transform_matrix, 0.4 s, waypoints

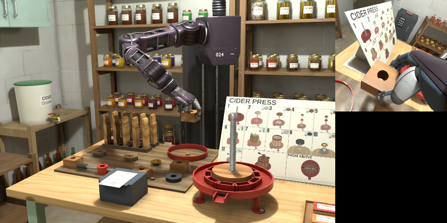R 418 -293 224, -26 23 -94, 68 74 0, 50, tips 13 9 105, 20 71 105, 5 71 105, -8 35 48, -18 34 44. Base. Camera 1653 -746 526, -94 28 -22, 29 96 -2
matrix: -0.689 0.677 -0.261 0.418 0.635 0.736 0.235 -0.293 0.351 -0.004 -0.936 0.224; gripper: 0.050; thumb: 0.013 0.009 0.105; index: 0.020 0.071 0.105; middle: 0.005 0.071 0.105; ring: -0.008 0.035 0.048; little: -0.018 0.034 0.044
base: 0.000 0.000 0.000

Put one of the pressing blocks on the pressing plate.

matrix: -0.258 0.961 -0.096 0.511 0.902 0.275 0.333 -0.281 0.346 -0.001 -0.938 0.279; gripper: 0.035; thumb: 0.016 0.048 0.093; index: 0.019 0.050 0.101; middle: 0.005 0.050 0.099
